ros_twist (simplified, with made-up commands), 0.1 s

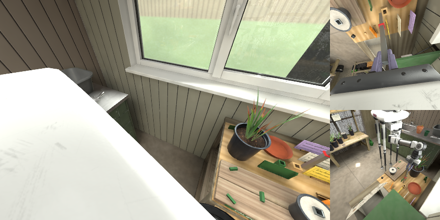R 865 -274 364, 11 -40 -91, 96 27 -1, 16. Base. Head 43 42. Camera 231 58 681, 54 51 -68, 69 -73 0

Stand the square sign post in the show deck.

twist: {linear: {x: -0.225, y: -0.021, z: 0.110}, angular: {x: -0.02, y: -0.01, z: 0.02}}
gripper: {position: 0.000}
cmd_vel: {linear: {x: 0.000, y: 0.000}, angular: {z: 0.00}}
head: {pan: 0.00, tilt: 0.00}
